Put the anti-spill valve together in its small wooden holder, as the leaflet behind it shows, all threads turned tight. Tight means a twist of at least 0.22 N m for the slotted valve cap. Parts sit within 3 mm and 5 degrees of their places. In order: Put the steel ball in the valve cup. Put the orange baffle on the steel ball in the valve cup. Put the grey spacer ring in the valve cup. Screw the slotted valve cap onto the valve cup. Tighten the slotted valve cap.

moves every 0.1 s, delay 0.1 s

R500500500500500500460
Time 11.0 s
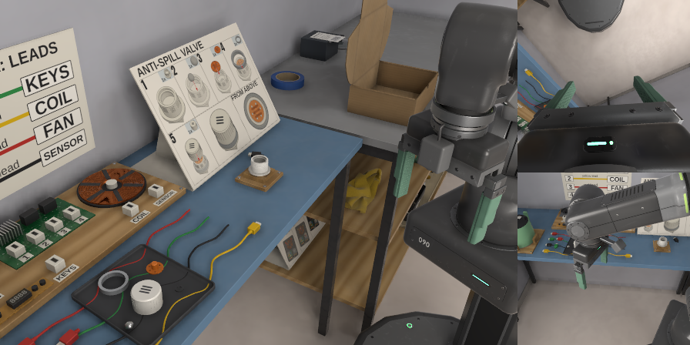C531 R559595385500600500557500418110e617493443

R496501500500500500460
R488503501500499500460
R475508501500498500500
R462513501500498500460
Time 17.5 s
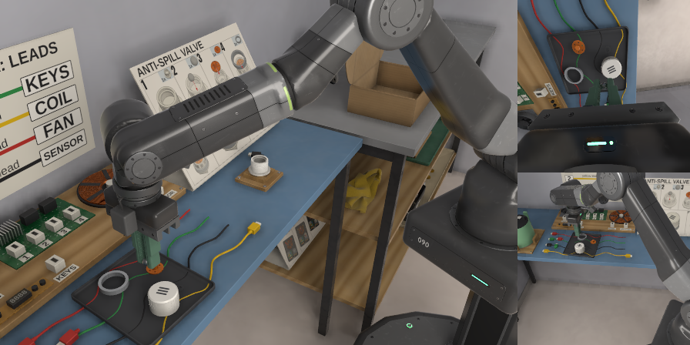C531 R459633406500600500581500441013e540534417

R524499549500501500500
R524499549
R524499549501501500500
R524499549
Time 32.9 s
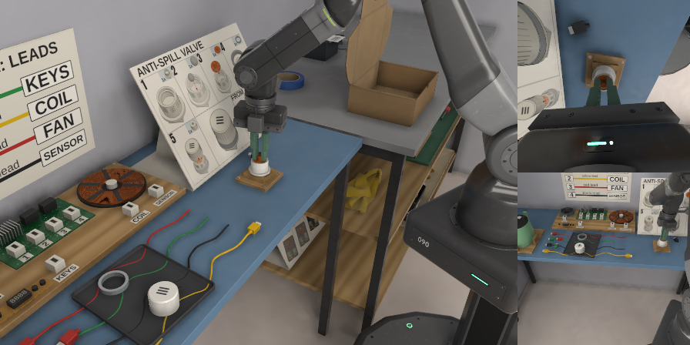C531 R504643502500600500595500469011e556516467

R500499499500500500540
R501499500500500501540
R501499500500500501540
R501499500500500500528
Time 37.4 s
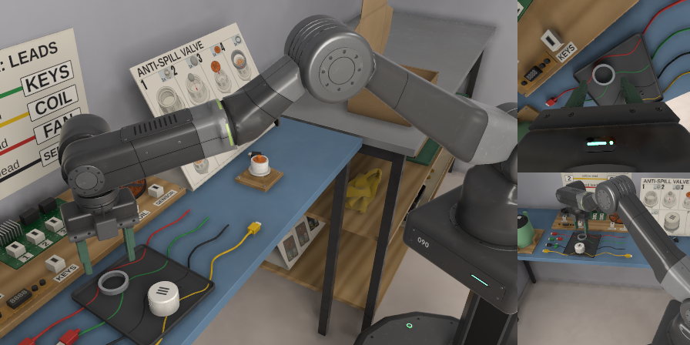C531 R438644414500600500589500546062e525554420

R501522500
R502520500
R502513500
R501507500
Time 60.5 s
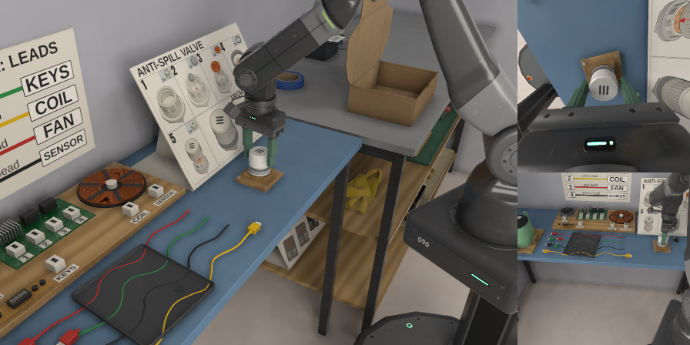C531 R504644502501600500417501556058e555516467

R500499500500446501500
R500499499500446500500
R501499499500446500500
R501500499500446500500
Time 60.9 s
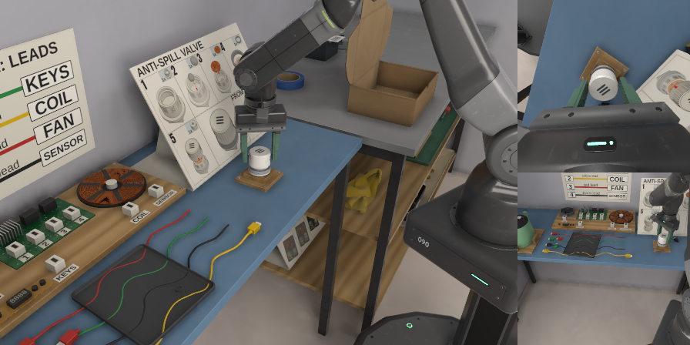C531 R504644502500600500402500479058e555516467

R501499500500445500500
R500499500500445500500
R500499500500446500500
R501500499500446500500
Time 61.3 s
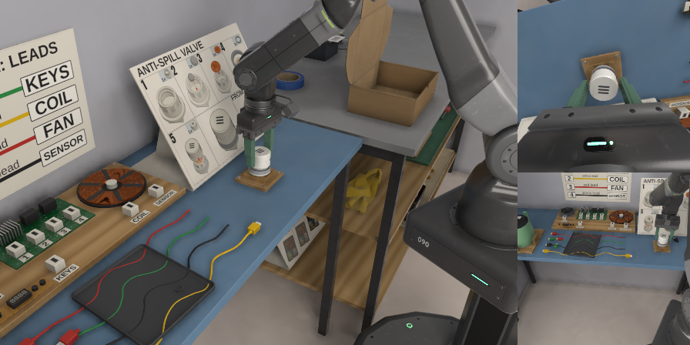C531 R504644502500600500447500415058e555516467

R501500499500446500500
R501499499500446501500
R501499499500445501500
R501499500501445500500
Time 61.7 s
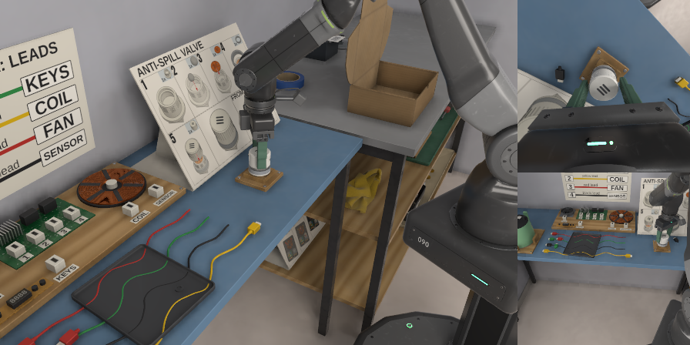C531 R504644501500600499523500403058e555517467

R501499500501446500500
R501499499500447500500
R501499499500452500500
R501500499500461500500
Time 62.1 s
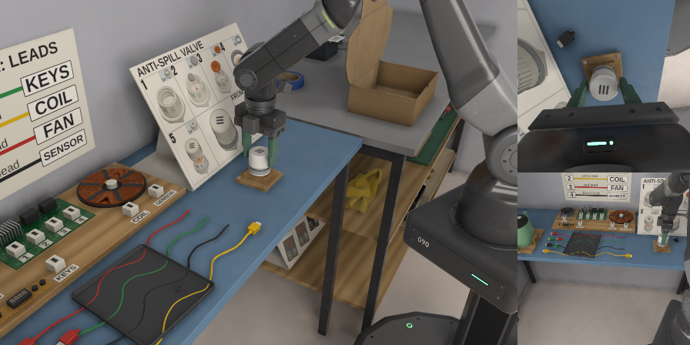C531 R504644501500600500585500448058e555516467

R501500499500477500500
hold
R501499500
hold
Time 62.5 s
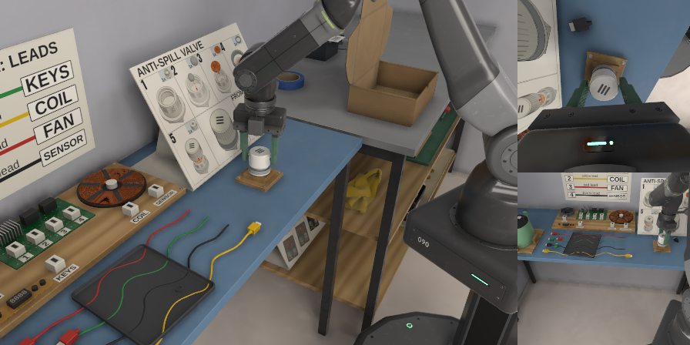C531 R504644501500600500597500474058e555516467

R501499500500500500481
hold
hold
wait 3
R501499499500503501500
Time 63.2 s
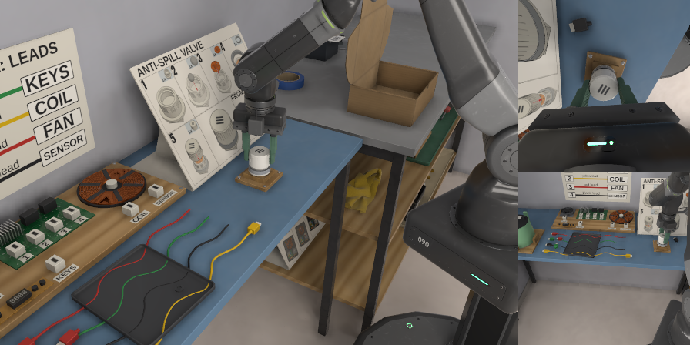C531 R504644501500600500597499474049e555516467

R501499500500516501500
R500499500500531500500
R500499500500543500500
R500499500500550500500
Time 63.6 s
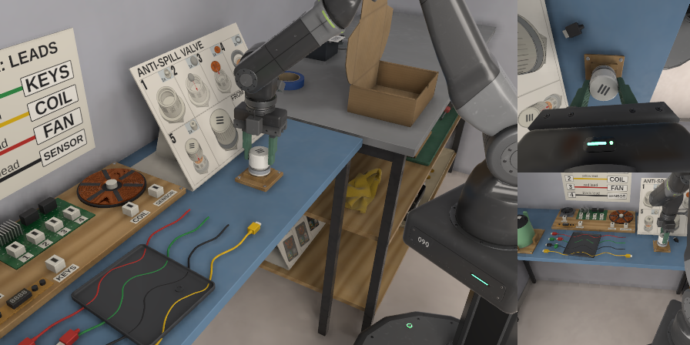C531 R504644501500600500588500453049e555516467

R501500500500554500500
R501500500500555500500
R501500500500554500500
R501499500500554500500
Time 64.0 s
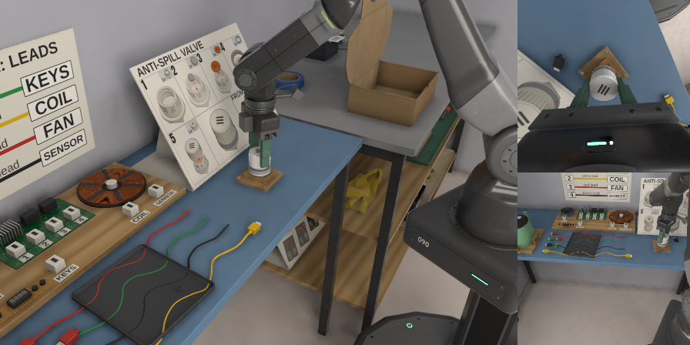C531 R504644501500600500531500405049e555517467

R501499500500554500500
R501499500500554500500
R501499500500555500500
R501499500500555500500
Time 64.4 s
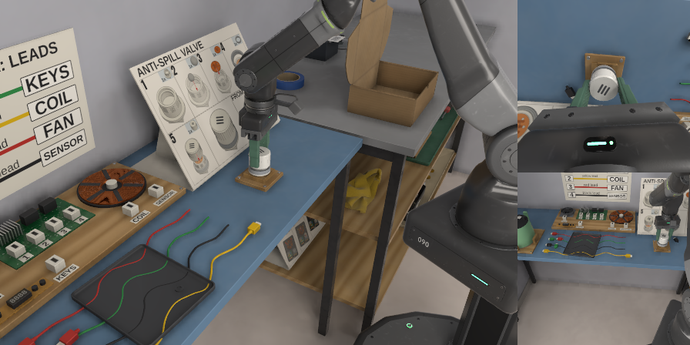C531 R504644502500600500454500411049e555517467

R501499500500554500500
R501499499500554500500
R501499499500555500500
R501500499500555500500
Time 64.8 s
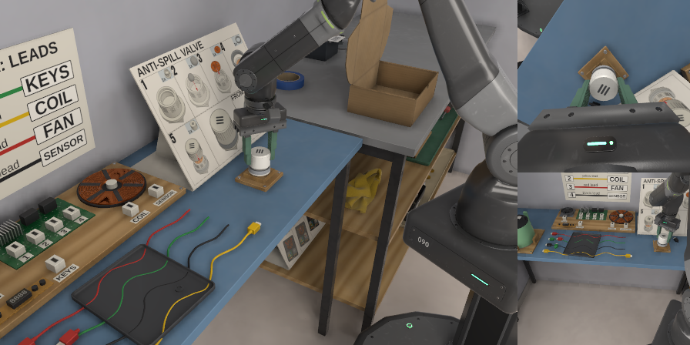C531 R504644502500600500404500472049e555517467

R501500499500554500500
R501500499500554500500
R501500499500554500500
R501500499500555500500
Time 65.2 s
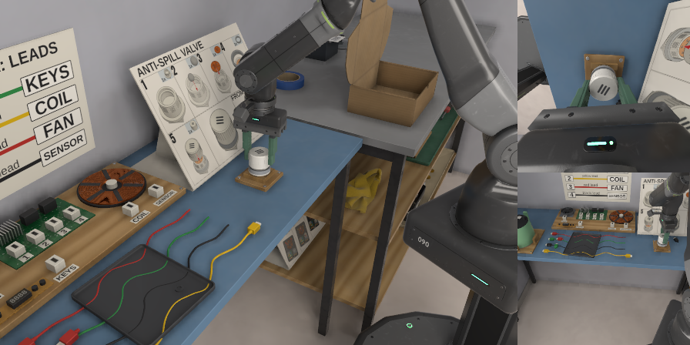C531 R504644502500600500413500549049e555517467

R501499499500555501500
R501499499500553501500
R501499499500548500500
R501499499500539500500
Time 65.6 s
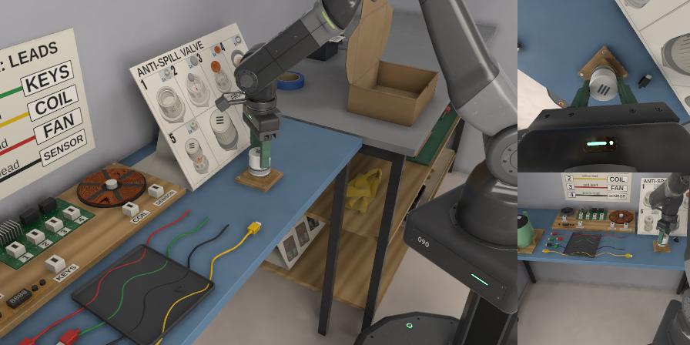C531 R504644502500600500474500597049e555517467

R501499499500523500500
hold
hold
hold
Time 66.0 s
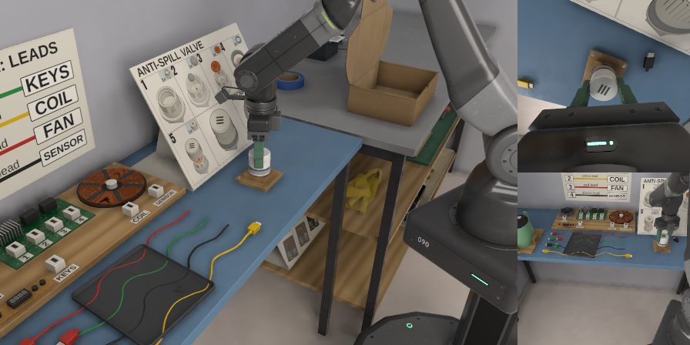C531 R504644502500600500511500599049e555517467

R501499499500500500510
hold
hold
hold
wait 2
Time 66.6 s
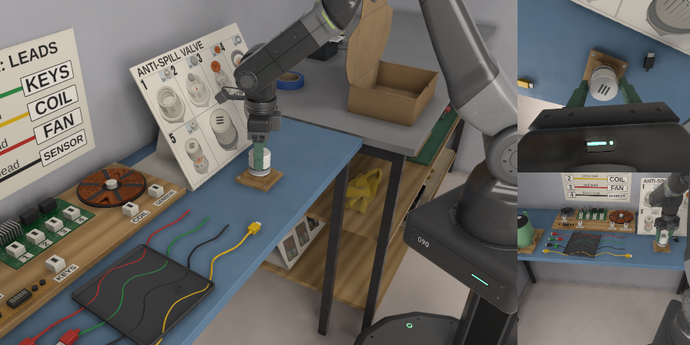C531 R504644501500600500511500599059e555517467

R501500500500492501500
R501500500500477500500
R501499500500463500500
R500499500500453500500
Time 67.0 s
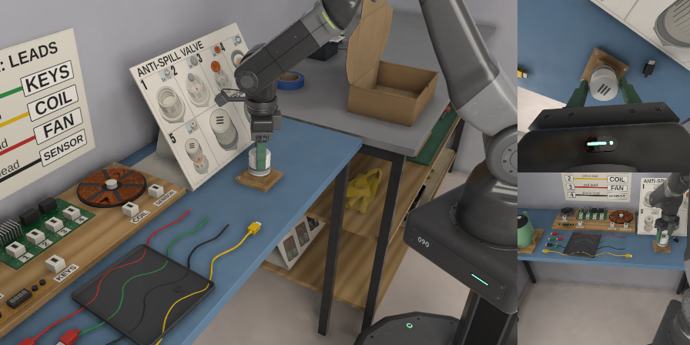C531 R504645501500600500489500599059e555517467

R501499500500448500500
R501499500500446500500
R501499500500446500500
R500500500500446500500
